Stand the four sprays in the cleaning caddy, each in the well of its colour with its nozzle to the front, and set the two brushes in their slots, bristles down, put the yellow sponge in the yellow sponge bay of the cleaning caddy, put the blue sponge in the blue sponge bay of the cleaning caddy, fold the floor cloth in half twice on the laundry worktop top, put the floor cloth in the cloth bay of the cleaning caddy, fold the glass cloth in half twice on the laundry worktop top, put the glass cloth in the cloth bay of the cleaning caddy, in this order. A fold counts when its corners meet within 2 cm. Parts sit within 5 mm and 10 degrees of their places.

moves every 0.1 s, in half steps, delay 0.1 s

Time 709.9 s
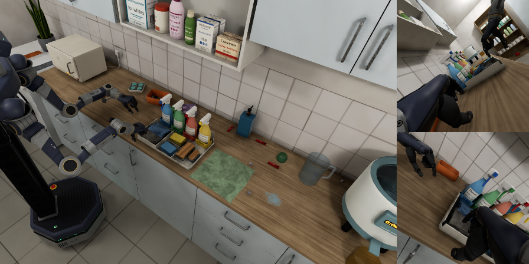C545 R426780516509599512559485580043t515507625i515587626m506544574r490540566l479539560e362746426 L406787583556578473430562535028t515483624i515424626m506457574r490460566l479461559e310766552

R498514499
R498514499
R496510500
hold
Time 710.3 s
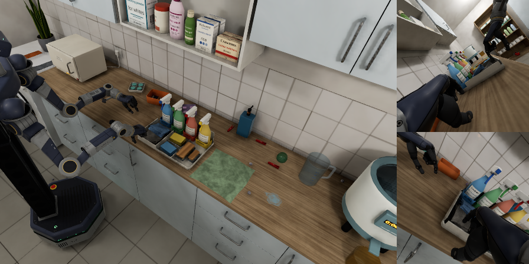C545 R426784516509599512559485580043t515507625i515587626m506544574r490540566l479539560e361747426 L406787583556578473430562535028t515483624i515424626m506457574r490460566l479461559e310766552

hold
hold
hold
R498514499
R498530499
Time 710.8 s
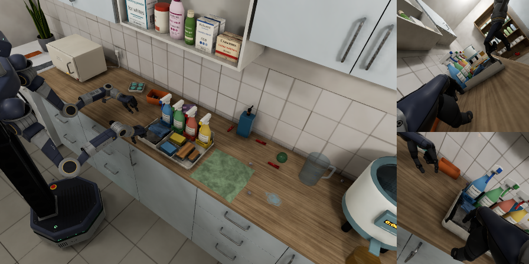C545 R426785516509599512559485580043t515507625i515587626m506544574r490540566l479539560e361748426 L406787583556578473430562535028t515483624i515424626m506457574r490460566l479461559e310766552

R498536499498498499500e496508503
R496532498e496506503
R496526498500500500500e495508504
R497520501
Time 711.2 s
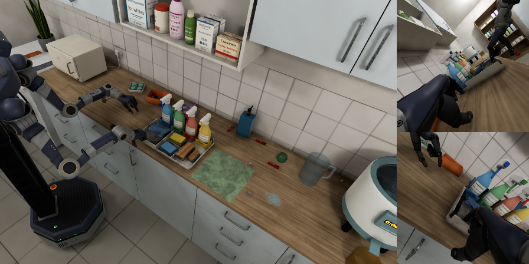C545 R426792516509599511558486580043t515507625i515587626m506544574r490540566l479539560e359750427 L406787583556578473430562535028t515483624i515424626m506457574r490460566l479461559e310766552

R494510503
R490502506
R487502507
R486502509i500499500
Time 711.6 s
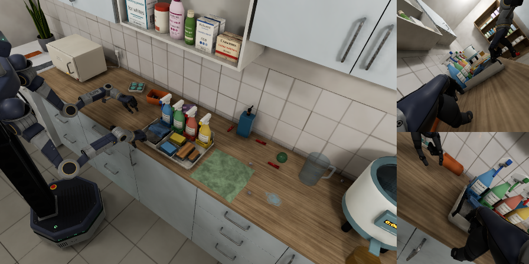C545 R425794516509599512558485580044t515507625i515587626m506544574r490540566l479539560e358751427 L406787583556578473430562535028t515483624i515424626m506457574r490460566l479461559e310766552

R486502509
R485502508
hold
hold
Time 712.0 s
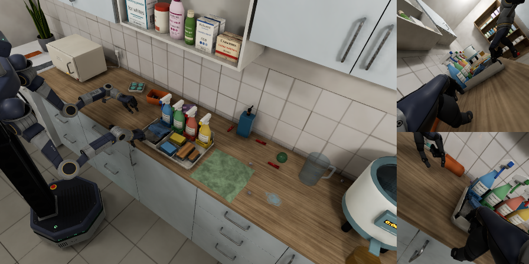C545 R423794518509599512558485580044t515507625i515587625m506544574r490540566l479539560e358752427 L406787583556578473430562535028t515483624i515424626m506457574r490460566l479461559e310766552

R496494500
R496484500i500498500
R497470501
R500458500i500499500
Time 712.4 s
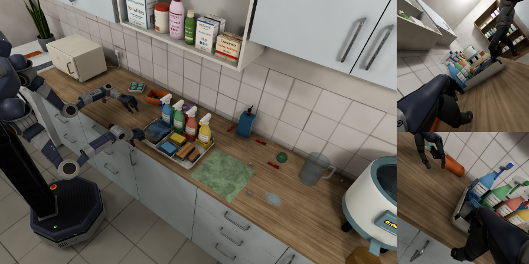C545 R423793518509599512558485580043t515507625i515587625m506544574r490540566l479539560e358752427 L406787583556578473430562535028t515483624i515424626m506457574r490460566l479461559e310766552

R503448504i500501500
R508442506499502502500e530466507
R518444516497506505500e542456520
R532446526494508508500
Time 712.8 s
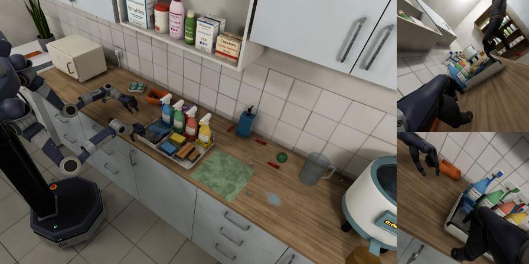C545 R425781519508599511559487579043t515507625i515586625m506544574r490540566l479539560e362747427 L406787583556578473430562535028t515483624i515424626m506457574r490460566l479461559e310766552

R535448532494508508500
R533450531494510508500
R525458525496508507500
R518468518498506504500
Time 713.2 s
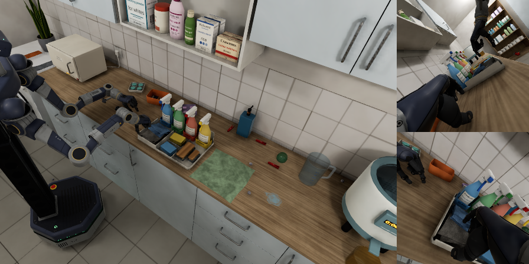C545 R432770525502600506565494576043t515507625i515587625m506544574r490540566l479539560e372736436 L406787583556578473430562535028t515483624i515424626m506457574r490460566l479461559e310766552

R507484508499504502500
R501494503
hold
hold
hold
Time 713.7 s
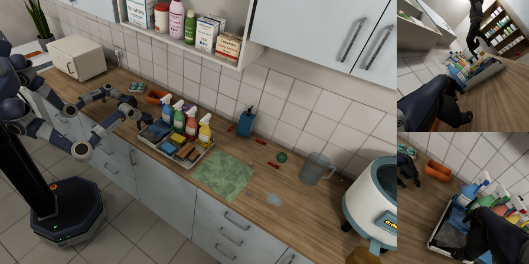C545 R434767527500600505567496574043t515507625i515587625m506544574r490540566l479539560e375733440 L406787583556578473430562535028t515483624i515424626m506457574r490460566l479461559e310766552

hold
hold
R497500496
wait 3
R488510494502496496500
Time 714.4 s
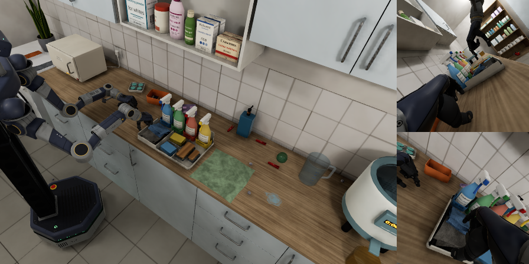C545 R434767526500600505567496574043t515507625i515587625m506544574r490540566l479539560e375733440 L406787583556578473430562535028t515483624i515424626m506457574r490460566l479461559e310766552

R479524484503494495500
R470536475504492493500e472532463
R464542470505490491500
R464544470506490492500
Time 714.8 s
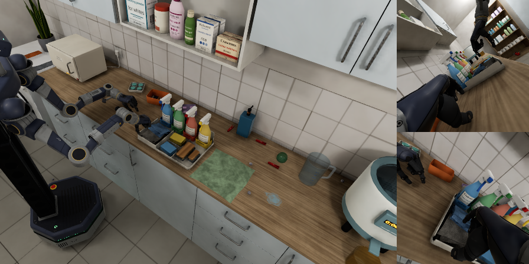C545 R431772523504600507564492577043t515507625i515587625m506544574r490540566l479539560e371738434 L406787583556578473430562535028t515483624i515424626m506457574r490460566l479461559e310766552

R467544476506492492500
R479542484
R489542492501498498500
R495542497
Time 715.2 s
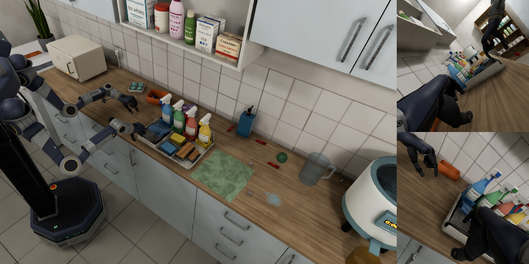C545 R425782518509599512559485580043t515507625i515587625m506544574r490540566l479539560e362747427 L406787583556578473430562535028t515483624i515424626m506457574r490460566l479461559e310766552

R498538499e494512503
R496532498e496508503
R496526498e496508503
R497520501
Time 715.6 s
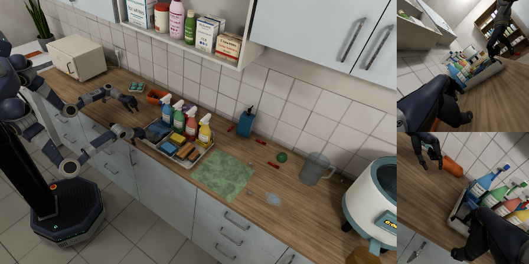C545 R424791518509599512558485580043t515507625i515587625m506544574r490540566l479539560e359750428 L406787583556578473430562535028t515483624i515424626m506457574r490460566l479461559e310766552

R496516503
R492508503
R487504502
R484504505
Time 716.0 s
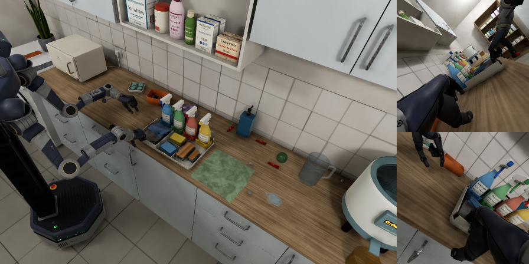C545 R424794518509599512558485580043t515507625i515587625m506544574r490540566l479539560e358752428 L406787583556578473430562535028t515483624i515424626m506457574r490460566l479461559e310766552

R483504507
R483504507
R484504505
Ri501499500
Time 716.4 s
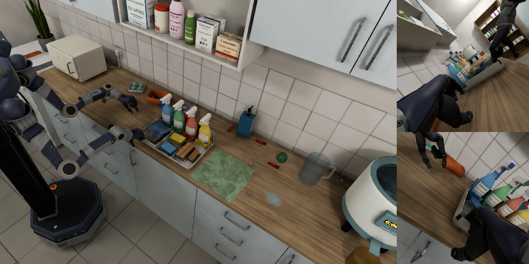C545 R422794519509599512558485580044t515507625i515588625m506544574r490540566l479539560e357753428 L406787583556578473430562535028t515483624i515424626m506457574r490460566l479461559e310766552

R492502503
R495494502i501498500
R495486502
R497470501
